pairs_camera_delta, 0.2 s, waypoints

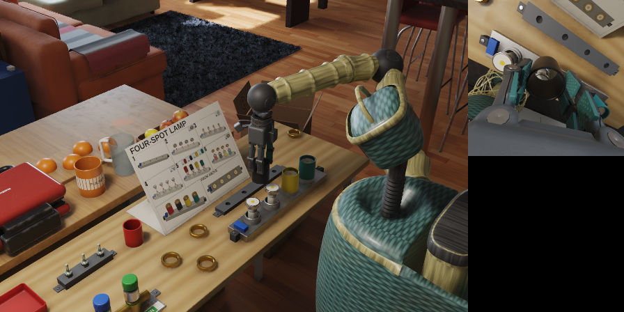R 85 21 1713, 1 84 54, 46 -49 74, 55. Base. Camera 1120, -1 -84 -54

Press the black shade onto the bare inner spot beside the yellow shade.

position x=+0 y=+0 z=-2 rotation rx=-0.2 ry=+0.0 rz=+0.1 grip=-10
